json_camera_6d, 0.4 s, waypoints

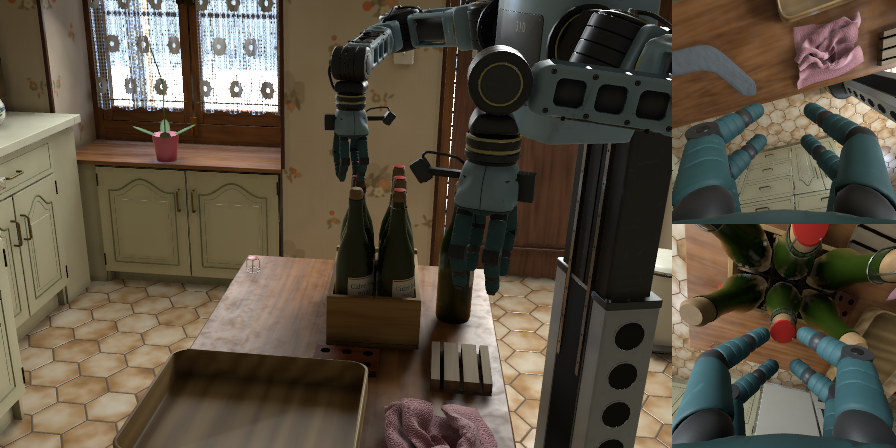R 28 -104 1455, -1 94 34, 18 33 -93, 25, tips 19 -21 131, 19 20 131, -19 13 129, -19 -13 129. L 170 54 828, -1 94 34, 40 -31 86, 38, tips 19 27 131, 19 -27 131, -19 -27 131, -19 26 131. Base. Camera 724, 1 -94 -34
{"right": {"position": [0.028, -0.104, 1.455], "rotation": [0.983, -0.051, 0.177, 0.184, 0.332, -0.925], "gripper": 0.025, "thumb": [0.019, -0.021, 0.131], "index": [0.019, 0.020, 0.131], "middle": [-0.019, 0.013, 0.129], "ring": [-0.019, -0.013, 0.129]}, "left": {"position": [0.170, 0.054, 0.828], "rotation": [-0.915, -0.149, 0.375, 0.403, -0.308, 0.862], "gripper": 0.038, "thumb": [0.019, 0.027, 0.131], "index": [0.019, -0.027, 0.131], "middle": [-0.019, -0.027, 0.131], "ring": [-0.019, 0.026, 0.131]}, "base": [0.000, 0.000, 0.000]}

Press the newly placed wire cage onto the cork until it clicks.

{"right": {"position": [0.028, -0.110, 1.452], "rotation": [0.983, -0.051, 0.177, 0.183, 0.332, -0.925], "gripper": 0.010, "thumb": [0.019, -0.015, 0.130], "index": [0.019, 0.011, 0.129], "middle": [-0.019, 0.012, 0.129], "ring": [-0.019, -0.012, 0.129]}, "left": {"position": [0.170, 0.054, 0.828], "rotation": [-0.915, -0.149, 0.375, 0.403, -0.308, 0.862], "gripper": 0.038, "thumb": [0.019, 0.027, 0.131], "index": [0.019, -0.028, 0.131], "middle": [-0.019, -0.026, 0.131], "ring": [-0.019, 0.026, 0.131]}, "base": [0.000, 0.000, 0.000]}
